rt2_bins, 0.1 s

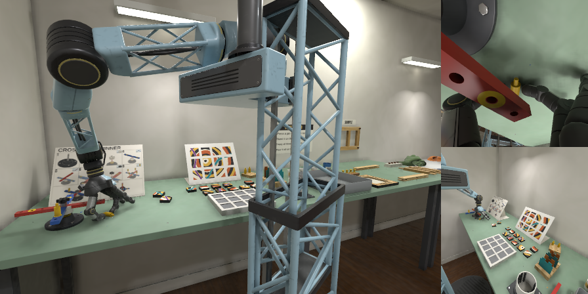R 570 346 1, -16 -14 -98, 52 -85 4, 27, tips 0 -27 157, 30 125 156, 0 23 160, -30 120 161. Base. Camera -340 553 392, 72 -68 -12, -69 -73 0

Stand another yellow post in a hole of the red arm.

0 129 127 128 128 128 124 225 128 129 128 128 128 128 128 128 128 128 129 127 128 128 128
